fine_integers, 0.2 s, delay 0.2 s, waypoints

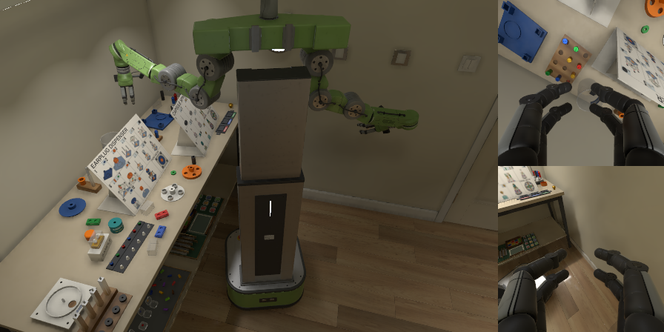R 265 -546 155, 67 51 -54, 60 -80 0, 40, tips 18 -28 147, 18 28 146, -18 28 146, -18 -28 147. L 382 654 309, -1 6 -100, -98 -20 0, 28, tips 18 22 147, 18 -22 147, -18 -22 147, -18 22 146. Base. Camera -1193 158 1150, 76 -5 -64, -8 -100 -1
26486,-54585,15469,-23840,-8023,-13071,4021,1842,-2806,14664,1842,2814,14648,-1842,2811,14618,-1842,-2805,14658,38190,65398,30892,-24023,19637,724,2776,1842,2198,14660,1842,-2178,14694,-1842,-2194,14657,-1842,2199,14638,0,0,0

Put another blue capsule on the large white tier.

26400,-54595,15491,-23889,-8036,-13035,3970,1842,-2752,14688,1842,2862,14637,-1842,2836,14623,-1842,-2753,14616,39938,63670,26887,-25144,18292,612,2799,1842,2175,14658,1842,-2148,14671,-1842,-2140,14641,-1842,2170,14623,-35,-14,5
